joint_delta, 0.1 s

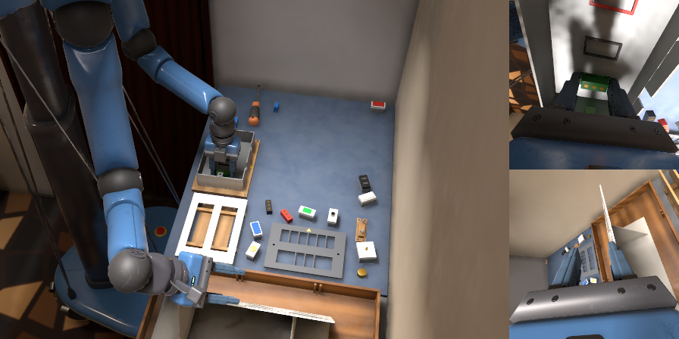R joints 80 20 97 58 -105 157, 339 -638 1160, 81 13 -57, -27 -78 -56, 46. L joints -45 4 81 6 -81 -60, 336 -73 851, -3 -12 -99, 97 -25 0, 48. Torso joints 833. Base. Camera 326 -1262 2214, 6 66 -75, 100 -9 0

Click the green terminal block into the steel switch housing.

R491490513488501495500 L501499510501490500506 B500500500
